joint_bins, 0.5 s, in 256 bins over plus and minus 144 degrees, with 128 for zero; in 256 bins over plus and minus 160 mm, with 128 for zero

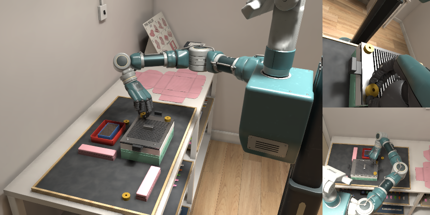R joints 83 31 -84 66 115 -110 -120, 533 -135 112, 0 -1 -100, -94 34 0, 19, tips 15 29 124, 24 64 125, 7 62 125, -10 40 65, -21 39 58. Torso joints 652. Base. Camera 21 855 743, 35 -81 -48, -91 -41 2

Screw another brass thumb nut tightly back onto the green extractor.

126 143 130 144 131 156 169 9 128 132 127 127 125 127 127 125 127 128 128 125 129 129 127 128 128 128 128
